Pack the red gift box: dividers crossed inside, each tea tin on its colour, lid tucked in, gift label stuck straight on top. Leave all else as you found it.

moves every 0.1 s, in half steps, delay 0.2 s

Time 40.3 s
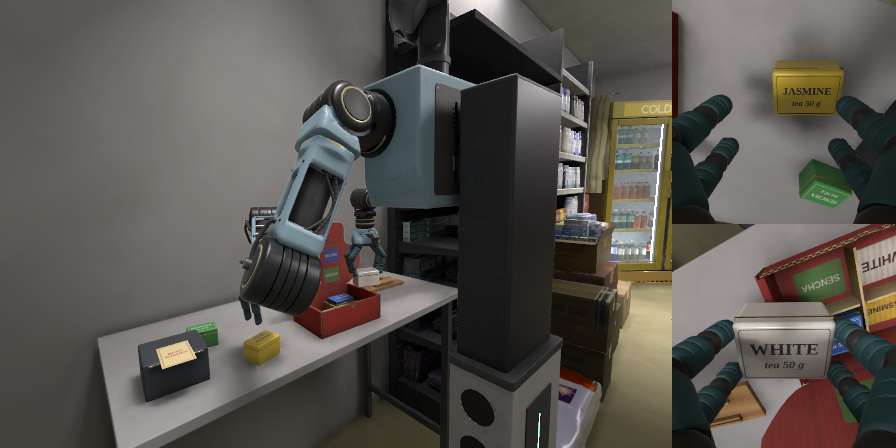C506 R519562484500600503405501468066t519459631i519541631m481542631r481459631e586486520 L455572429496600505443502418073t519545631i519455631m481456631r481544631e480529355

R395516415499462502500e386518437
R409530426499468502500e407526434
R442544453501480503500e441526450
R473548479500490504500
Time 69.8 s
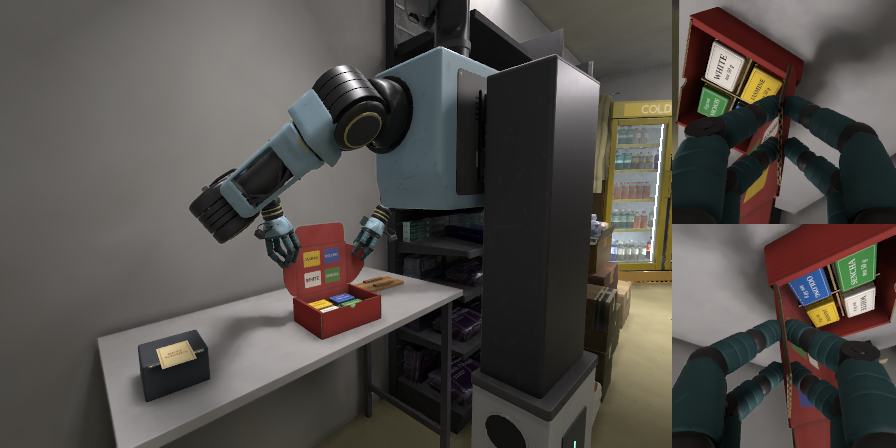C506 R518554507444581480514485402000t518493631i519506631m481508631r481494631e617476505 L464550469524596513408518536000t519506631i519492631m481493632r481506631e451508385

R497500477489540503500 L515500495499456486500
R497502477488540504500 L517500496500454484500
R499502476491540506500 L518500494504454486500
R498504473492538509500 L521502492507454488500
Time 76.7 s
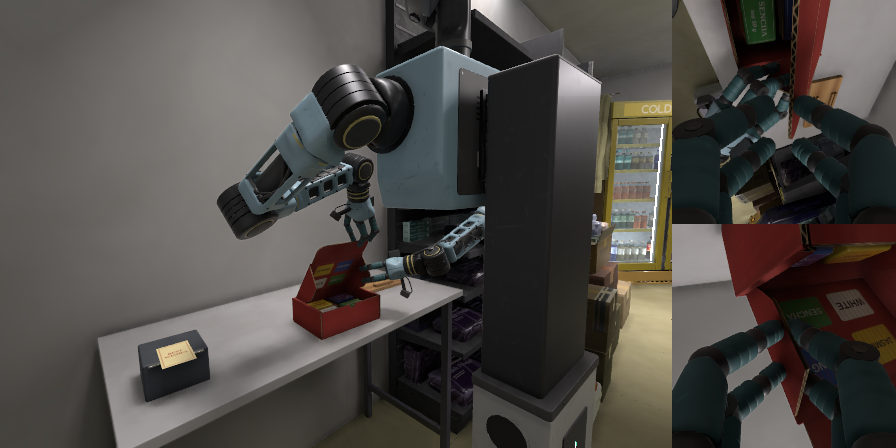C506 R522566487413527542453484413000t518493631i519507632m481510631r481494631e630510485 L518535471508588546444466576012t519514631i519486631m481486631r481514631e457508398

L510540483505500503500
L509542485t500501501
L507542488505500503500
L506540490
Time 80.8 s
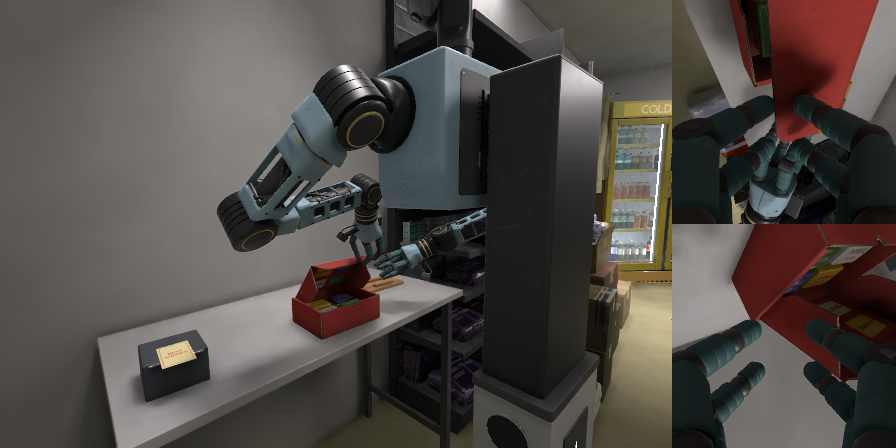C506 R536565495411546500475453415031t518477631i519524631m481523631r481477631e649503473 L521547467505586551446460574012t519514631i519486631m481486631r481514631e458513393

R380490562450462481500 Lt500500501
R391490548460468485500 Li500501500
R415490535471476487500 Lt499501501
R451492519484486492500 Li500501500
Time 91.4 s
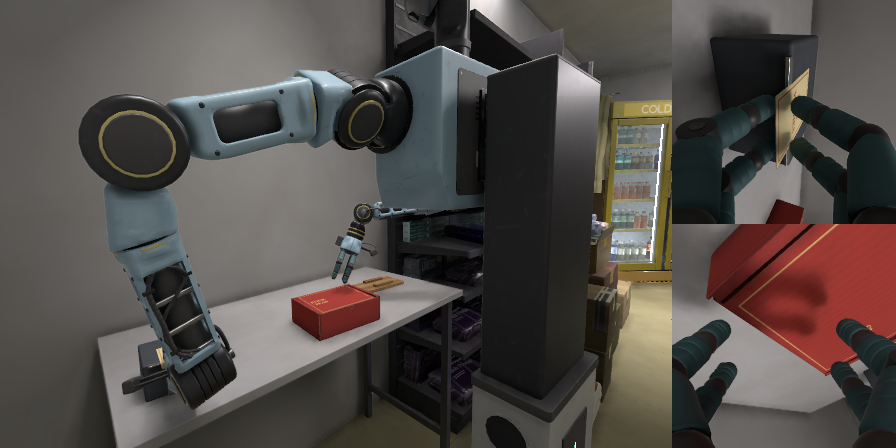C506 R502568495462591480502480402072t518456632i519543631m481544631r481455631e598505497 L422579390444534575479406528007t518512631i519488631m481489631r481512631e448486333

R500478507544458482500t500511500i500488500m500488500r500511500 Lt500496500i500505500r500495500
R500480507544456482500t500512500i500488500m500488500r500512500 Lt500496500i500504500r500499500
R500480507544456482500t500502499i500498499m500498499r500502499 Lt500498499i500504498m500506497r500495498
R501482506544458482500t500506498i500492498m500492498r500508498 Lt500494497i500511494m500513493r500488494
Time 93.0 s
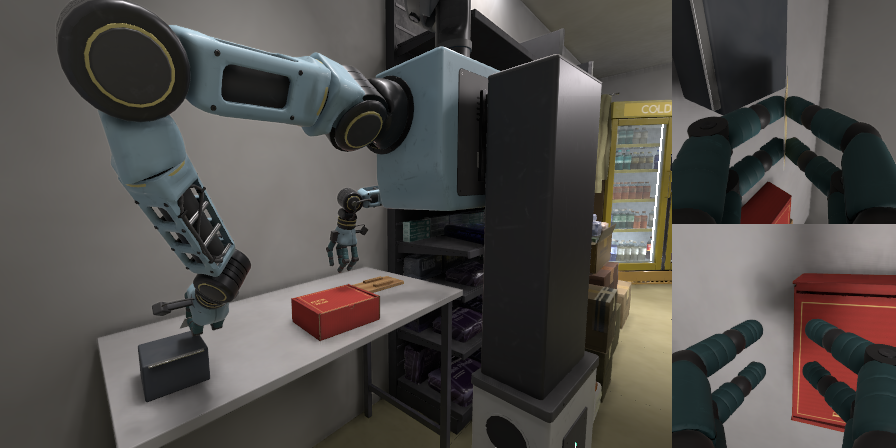C506 R502560498485597521556526421029t518477631i519523631m481523631r481477631e585496500 L430562405451557566466418546000t518507630i519495630m481495631r481507631e453468323

L614500601
L614498601500502500500
L614500601e480596610
L614500601e490596623
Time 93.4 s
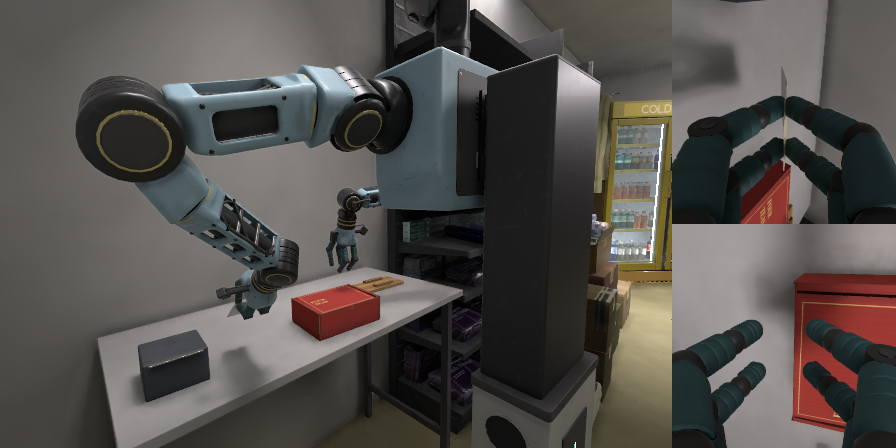C506 R502560498485597521556526421029t518477631i519523631m481523631r481477631e585496500 L450563424451557566466418546000t518507630i519495630m481495631r481507631e447481334

L612500601500502500500
L612498601
L613498602
L614498601
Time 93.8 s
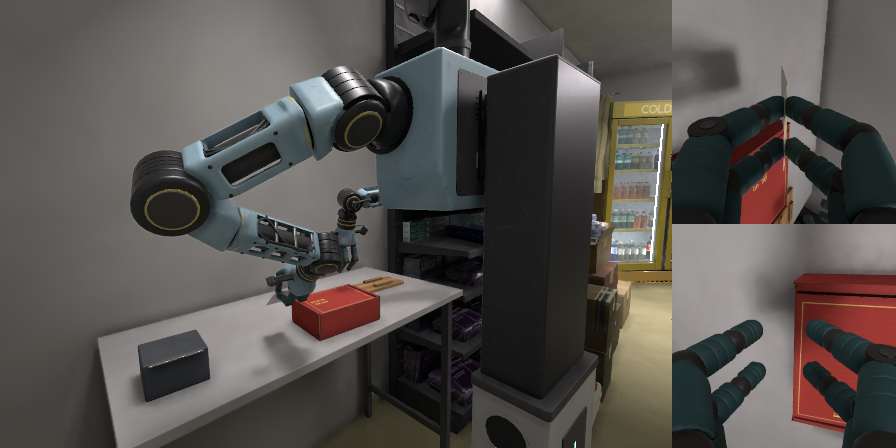C506 R502561498485597521556526421029t518477631i519523631m481523631r481477631e585496500 L469563442452557566466418546000t518507630i519495630m481495631r481507631e445498355

L614498601
L612498597
L603500591e577540608
L579508570501502498500
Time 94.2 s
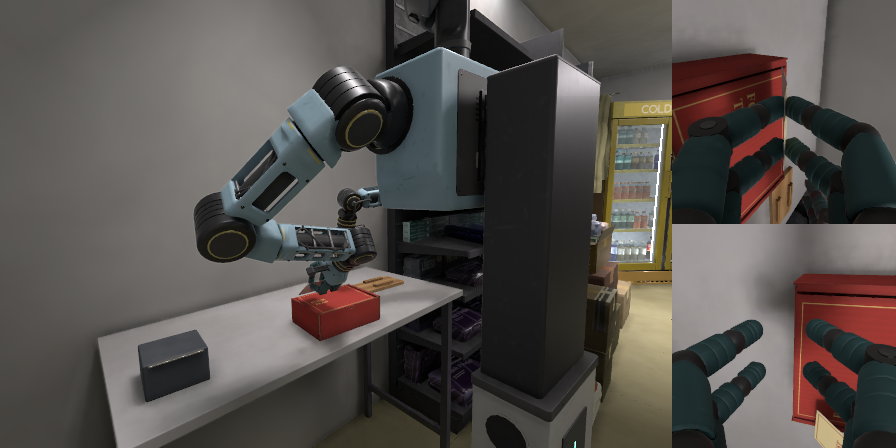C506 R502561498485597521556526421029t518477631i519523631m481523631r481477631e585496500 L489563460451557566466418546000t518507630i519495630m481495631r481507631e453513377

L552514546
L527514521i500515492
L510508506500502500500
hold
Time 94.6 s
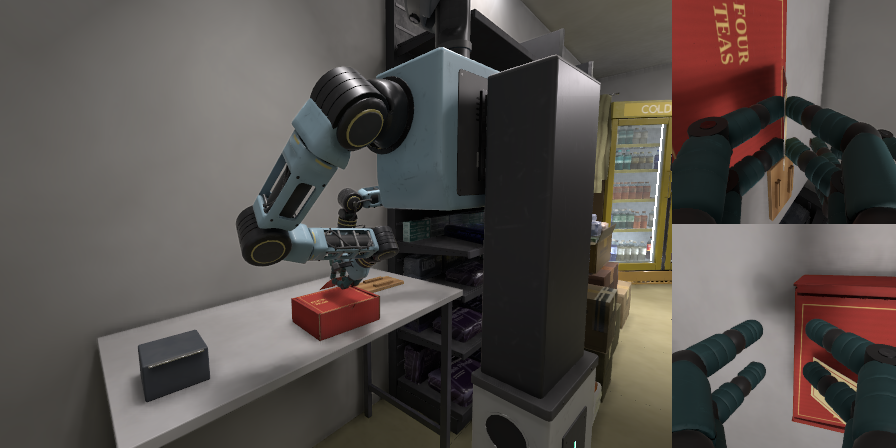C506 R502561499484597521556526421029t518477631i519523631m481523631r481477631e585496500 L502565472452557566466418547000t518507630i519495630m481495631r481507631e465519393

hold
L499498497
hold
hold
R500498496
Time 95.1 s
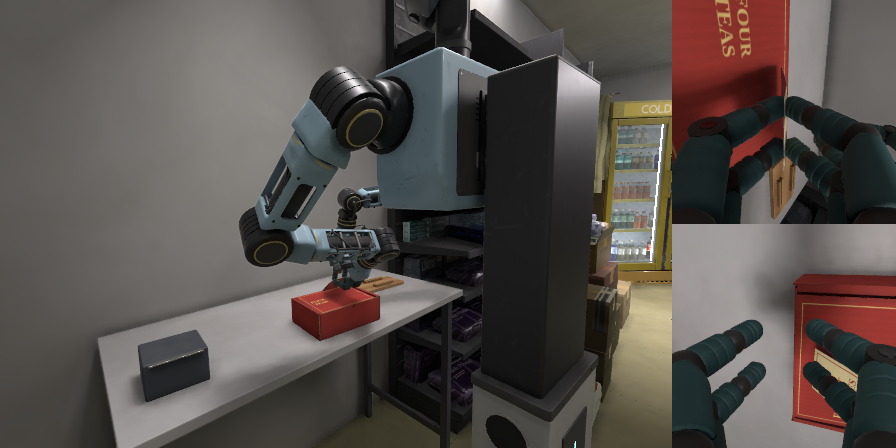C506 R502561499484597521556526421029t518477631i519523631m481523631r481477631e585496500 L502565473452558566467418547000t518507630i519495630m481495631r481507631e467520394

hold
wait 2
L502512497
R499500494 L501524494
R489506484 L505532489r500480488
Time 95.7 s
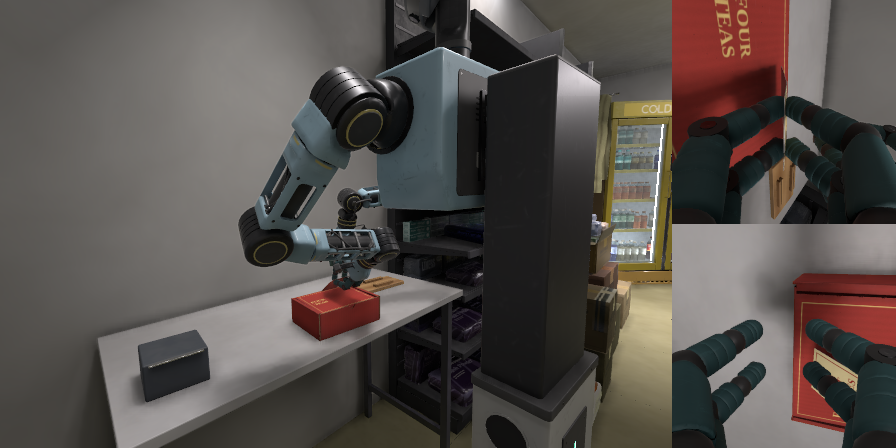C506 R502560498484597521556526421029t518477631i519523631m481523631r481477631e585496500 L502565472452558566467418547000t518507630i519495630m481495631r481507631e466520394

R477516469 L509532485
R459528452501500498500 L510530483
R451538442 L510526483
R459548449 L507516488
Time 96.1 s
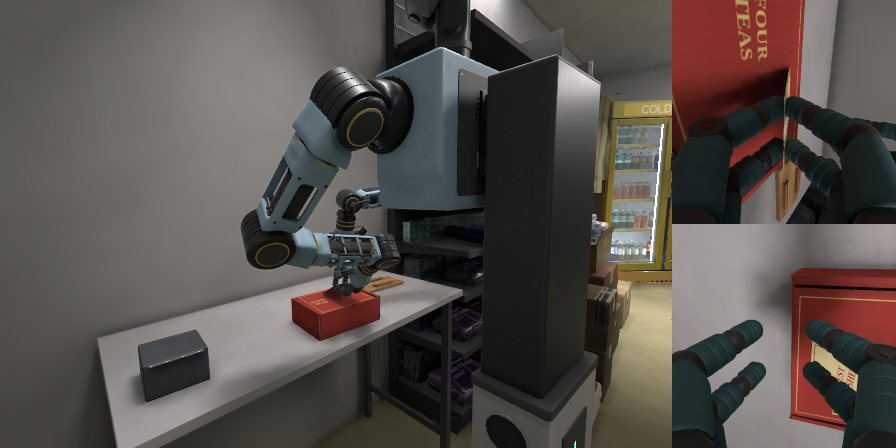C506 R500562496484597521556526421029t518477631i519523631m481523631r481477631e583496499 L503570471452557566467418547000t518507630i519495630m481495631r481506631e468521393

R473550464
R488544481
R498534492 L503500499
R501526498
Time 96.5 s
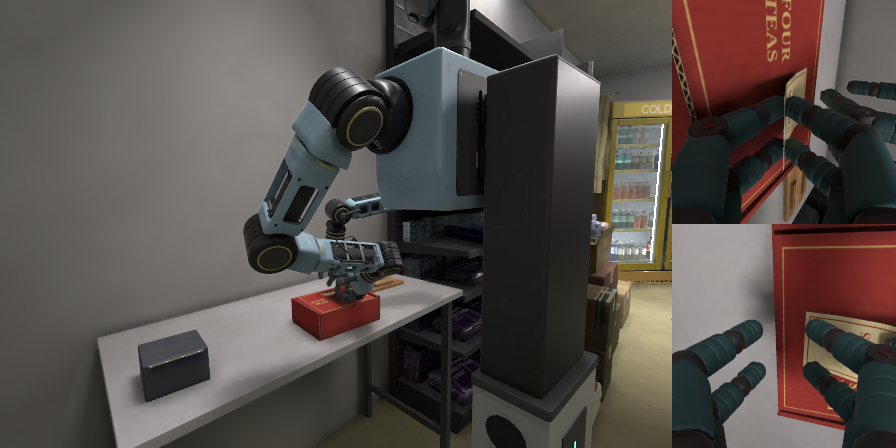C506 R492571487486597521556526421029t518477631i519523631m481523631r481477631e573502493 L504574469452557567467418547000t518507630i519495630m481495631r481506631e469523392

R501522498
R501514498500498500500
hold
hold
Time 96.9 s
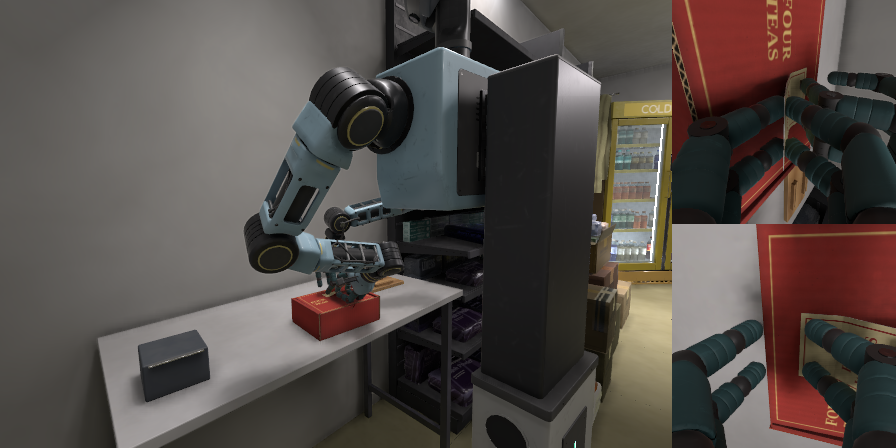C506 R492575487485597521556526421028t518477631i519522631m481522631r481477631e573503492 L504574469452558566467418547000t518507630i519495630m481495631r481506631e469523392

Ri500503501m500503501
Rm500504502
Ri500504502m500505502 Lt500492496i500511495m500514493r500485492
Lt500497499i500504499m500505498r500495498
Ri500505502m500505502 Lt500501500i500499500m500499500r500501500
Rm500506502 Lt500503500i500497500m500497500r500503500
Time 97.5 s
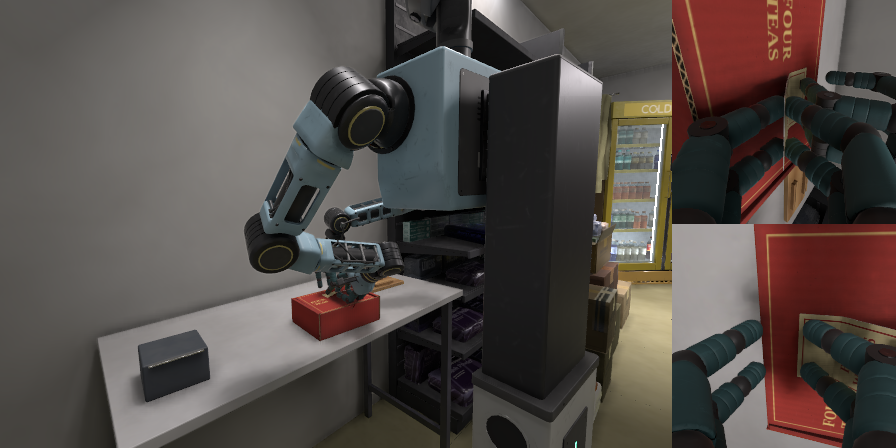C506 R492575487486597520557525422028t518477631i519521630m481521630r481477631e573503491 L504574469452558566467418547000t518507630i519495630m481495631r481507631e469523392

Ri500505502 Lt500505500i500495500m500495500r500505500
Rm500507502 Lt500511500i500488500m500486500r500511500
Ri500506502 Lt500508500m500485499r500509500
Lt500505501m500487499
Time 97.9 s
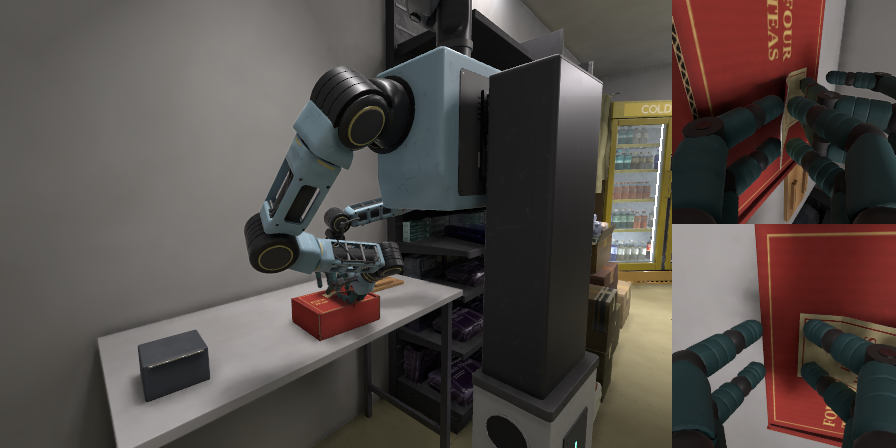C506 R492575487486597521557525422028t518477631i519522630m481521630r481477631e573503491 L504574469452558566467418547004t518511630i519491631m481491631r481510631e469523392

Rm500507502 Lm500492499
Ri500506502 Lt500502501r500502500
Rm500507502 L504498498501500498500
L508496491m500496500
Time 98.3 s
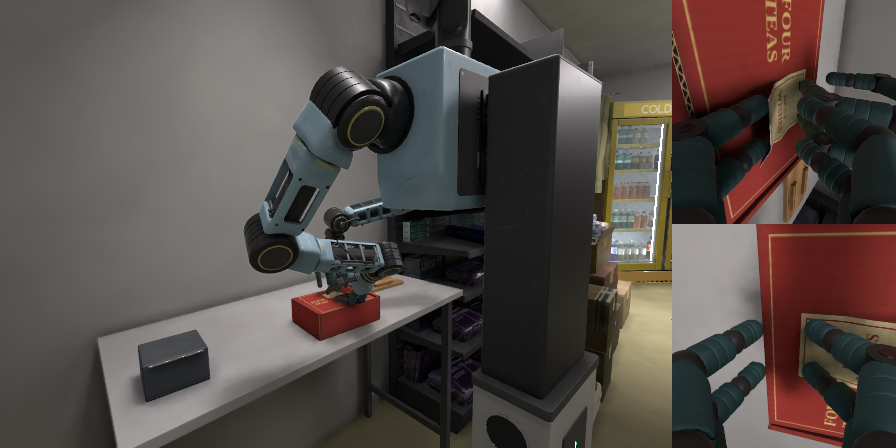C506 R492575487486597520557525422029t518477631i519522631m481522631r481477631e573503492 L504574469452557566467418547019t518517631i519481631m481479630r481517631e469523392

Ri500506502m500508502 L513494482t500503501m500497501r500503501
L519494477500500500500
L522496471t500501500m500499500r500501500
Rm500505502 L525496471t500499500m500501500
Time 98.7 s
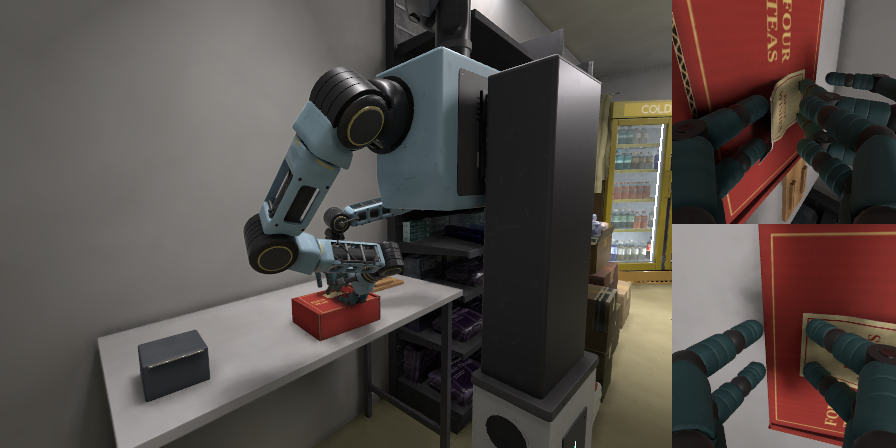C506 R492575487486597520557524422030t518477631i519524631m481524631r481477631e573503492 L505573468452557566466418546022t518519631i519481631m481478631r481519631e469523392

Ri500503502 L516498477m500504500r500499500
Ri500503502 L510500487
Ri500503502
Rm500505502
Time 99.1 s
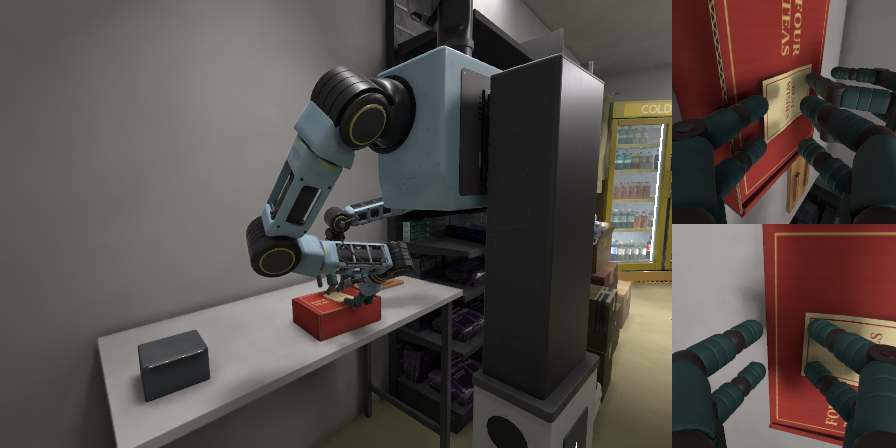C506 R493574486486597520557525422031t518477631i519525631m481524631r481477631e573503492 L509573463452557567466418546021t518519632i519481631m481479631r481519631e470524390

Ri500502501 Lm500501500
hold
Ri500502501
Rm500505501
L498500499
Ri500501501 L496500500
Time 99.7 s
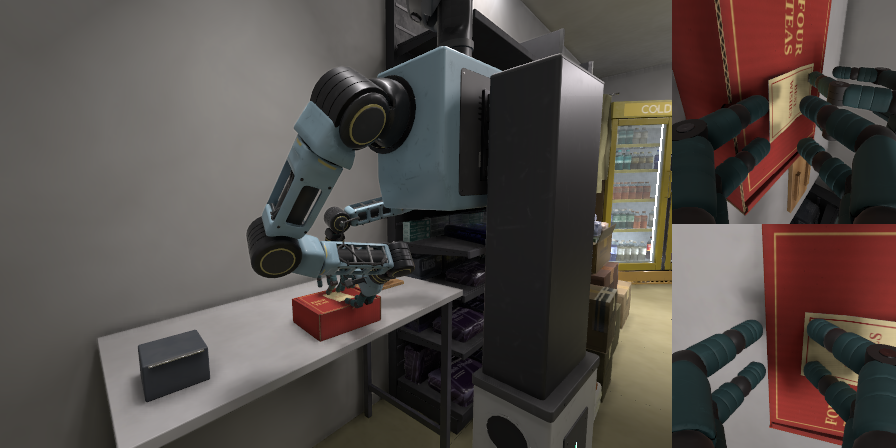C506 R492574486486597520557525422030t518477631i519524632m481524632r481477631e573503492 L509573463452557567466418546021t518519632i519481631m481481631r481519631e470524390

Rm500505501
hold
hold
Rm500505501 L511500486
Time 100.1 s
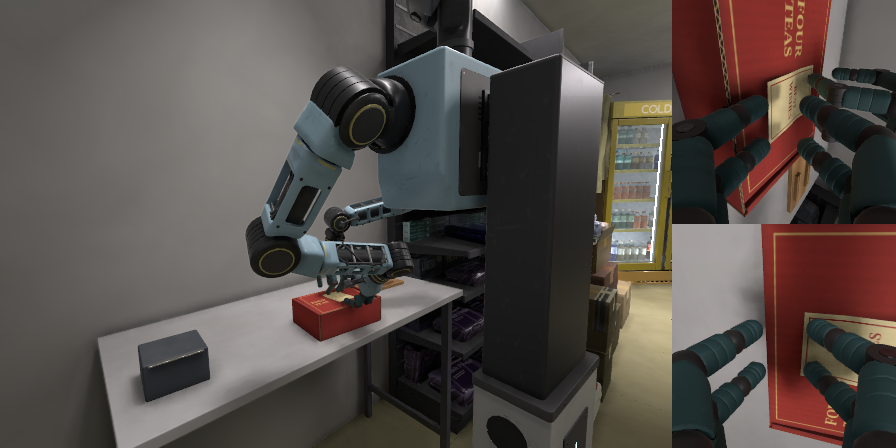C506 R492574486486597520557525422030t518477631i519524631m481523631r481477631e572503492 L508573463452557567466418546021t518519632i519481631m481481631r481519631e470524390

Ri500501501 L526498469
L545496446500502500500
L556500431
Rm500504501 L551528440500502500500
L535562458500502500500
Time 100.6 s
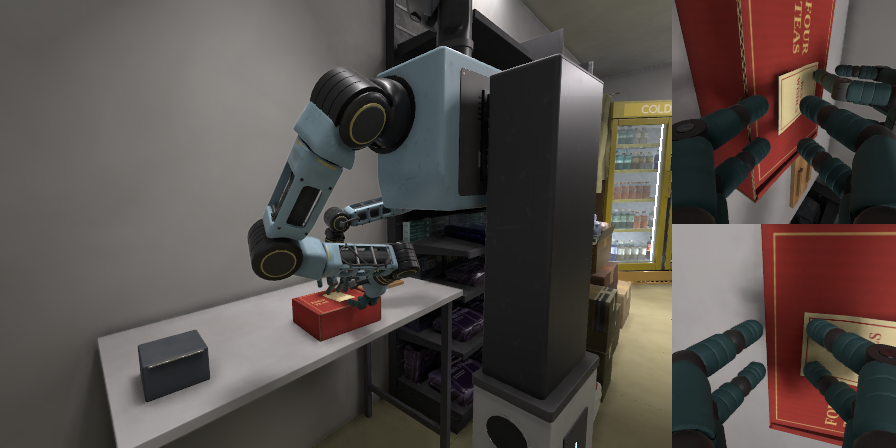C506 R492574486486597520557525422030t518477631i519524631m481523631r481477631e572503491 L512572458452557567466418546021t518519632i519481631m481481631r481519631e471525389

Ri500500501 L513584487
L496584507e520508503
L485558521
R502512501 L481528528
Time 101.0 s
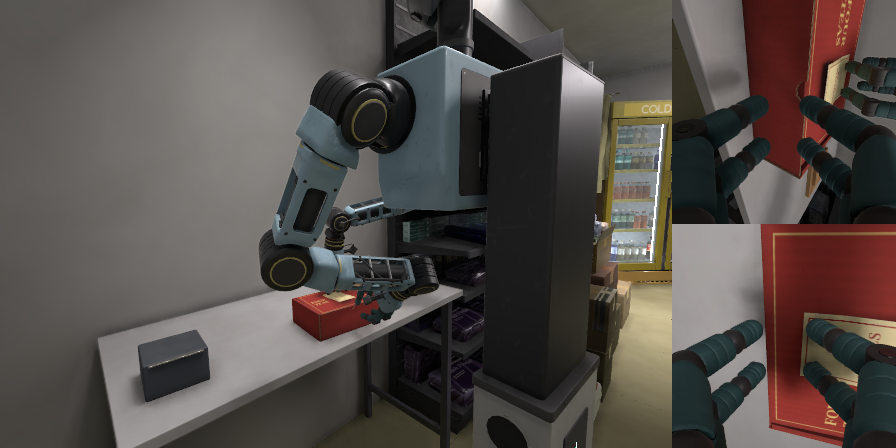C506 R493574486486597520557525422030t518477631i519523631m481523631r481477631e572503491 L519581450453557567467418546021t518519632i519481631m481482631r481519631e477529386

R508510491501502503500 L485506521
R518510478502504501500i500500501 L493500512
R526508465i500502500
R534506453502502501500m500508502
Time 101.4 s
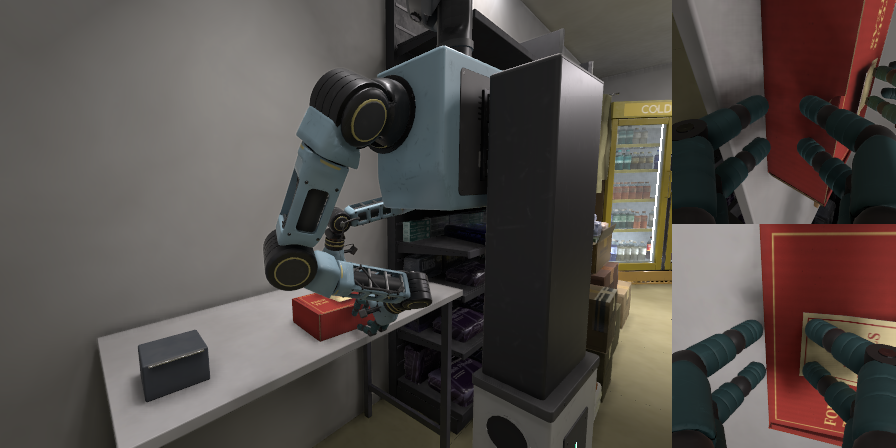C506 R493575486486597520557525421028t518477631i519522631m481522631r481477631e573503492 L517588454453557568467418546021t518519632i519481631m481481631r481519631e478529387

R540506447i500506501m500509502
R542506443i500506501m500510502 Lr500501500
R542508443i500507501
R535504451i500507501m500511502 Lt500501499
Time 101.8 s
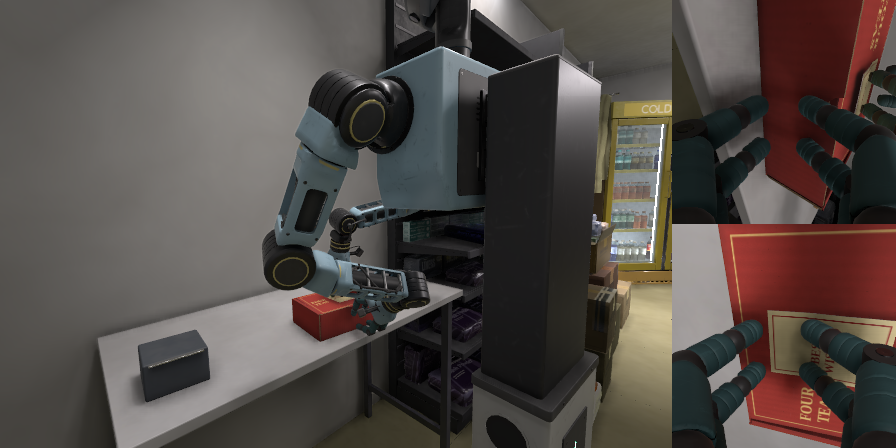C506 R497575479485597521555526421026t518477631i519520630m481520630r481477631e576504492 L516588455453557567467418547020t518518631i519481631m481481631r481518631e478529387

R522490471i500506501m500510502
R506476501i500506501 Lt500501500
R485472544i500501500
R466476578i500498500m500497499
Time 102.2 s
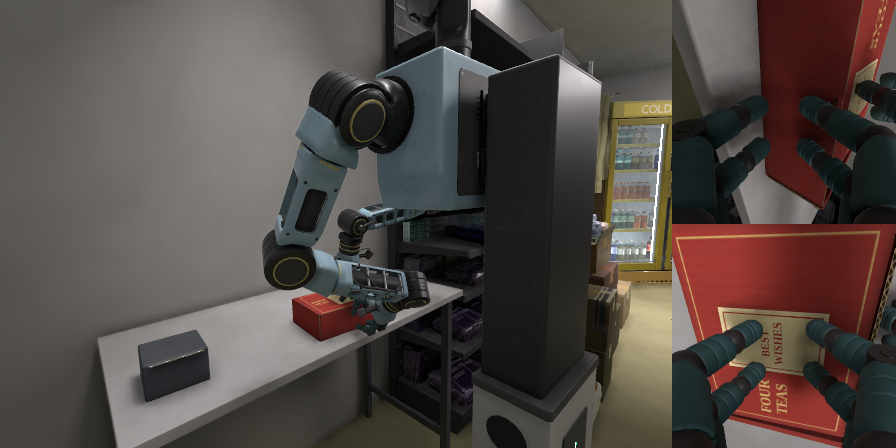C506 R503574471485597521555526421032t518477631i519526631m481527632r481477631e579506493 L516588455453557567467418547021t518519630i519481631m481481631r481518631e477529388

R456492595i500496500m500494499
R456508591i500497500m500493499
R469520563
R485526528
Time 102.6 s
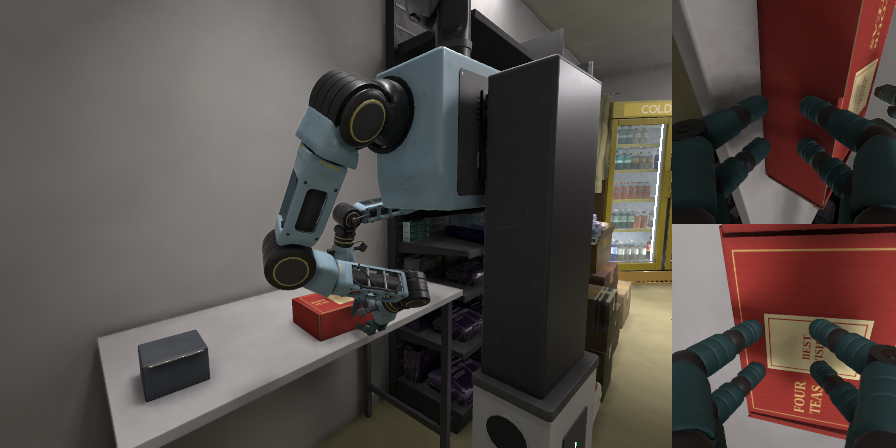C506 R498571484486597521555525421031t518477631i519524631m481526632r481477631e577502494 L516588455453557567467418547021t518519631i519481631m481481631r481518631e478529387

R506522494
R521512470
R533508454
R538506446m500504501e520506505
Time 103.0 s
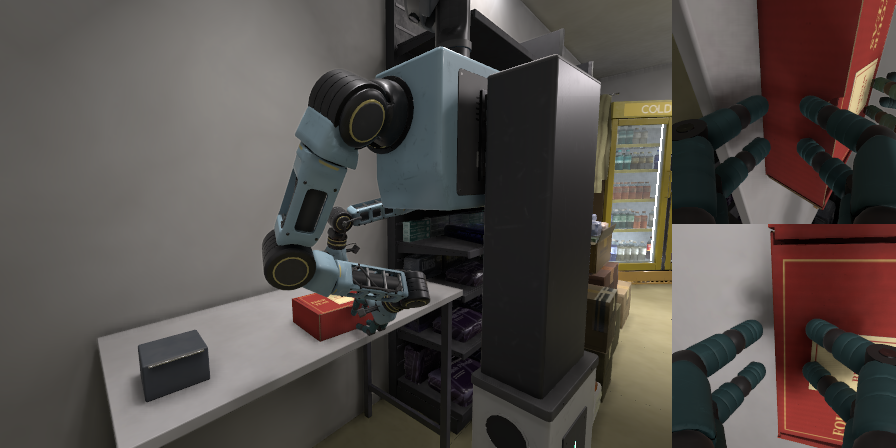C506 R495575490486597521555525421029t518477631i519522631m481521631r481477631e575503493 L516588455453557567467418547021t518519631i519481631m481481631r481518631e478529387

R541506441i500504501m500506501
R542506439i500505501m500507501
R541506441
R537504448i500506501m500507502
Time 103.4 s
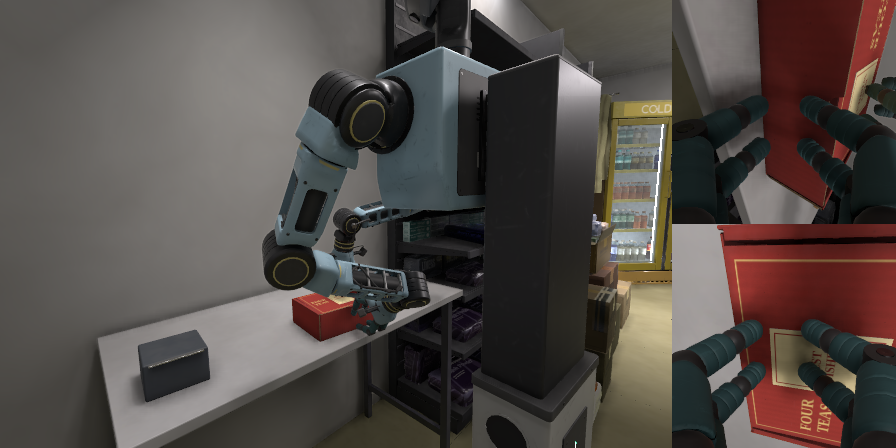C506 R500575482485597522555526421026t518477631i519520630m481519630r481477631e579504494 L516588455453557567467418547021t518519631i519481631m481481631r481518631e477529387

R525494464m500507502
R514484481i500506501m500508502
R505482491i500503501
Ri500499500m500499500
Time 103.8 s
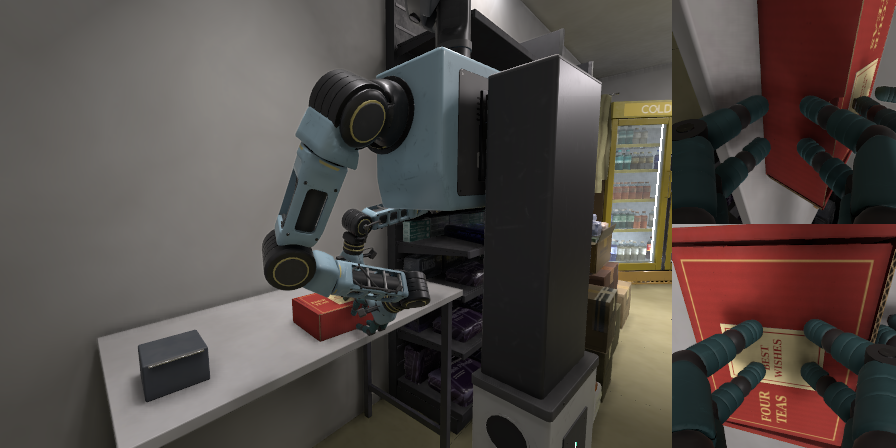C506 R506575473485597521555526421029t518477631i519523631m481522631r481477631e582506494 L516588455453557567467418547021t518519631i519481631m481481631r481518631e477529387

Ri500497500m500496499 Lt501500500
hold
hold
hold
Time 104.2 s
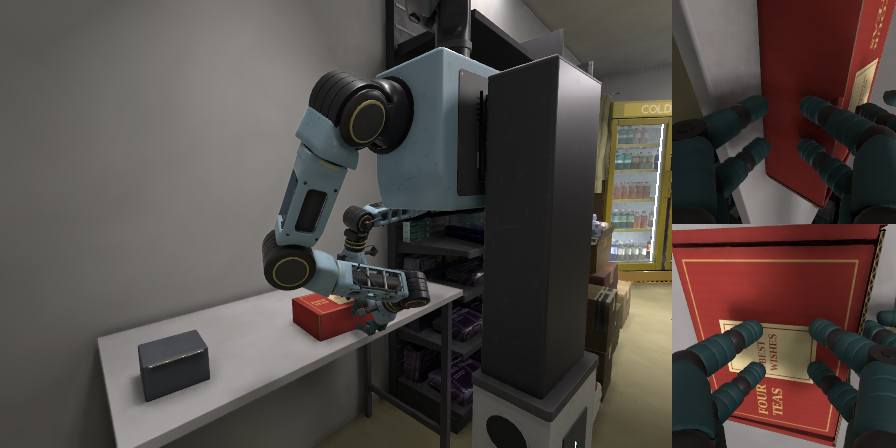C506 R507573472486597521555526421031t518477631i519525631m481526632r481477631e582505494 L516588455453557567467418547021t519519631i519481631m481481631r481518631e477529387

hold
L501500498
L502500497t499500500
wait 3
R513492506502500501500t500494500i500506500m500505500r500494500 L510494483t500507500i500494500m500494500r500507500
R528482512t500487500i500512500m500512500r500487500 L515486467498500499500t500517500i500483500m500483500r500517500
R551468524503500502500 L500474446490500494500
